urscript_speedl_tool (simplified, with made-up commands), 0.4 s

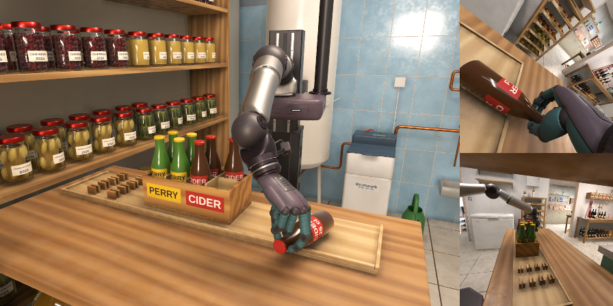R 111 359 587, -10 99 -11, 71 0 -70, 21, tips 15 30 124, 24 66 125, 6 66 125, -10 41 58, -21 40 53. Camera 410, 0 28 96, 100 0 0

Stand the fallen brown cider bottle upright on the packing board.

speedl(in_tool([0.004, 0.002, -0.034, -0.01, -0.19, 0.00]), a=5)
rq_move(238)
set_thumb([0.000, 0.000, 0.000])
set_index([0.000, 0.000, 0.000])
set_middle([0.000, 0.000, 0.000])
set_ring([-0.002, 0.002, -0.001])
set_little([0.000, 0.000, 0.000])
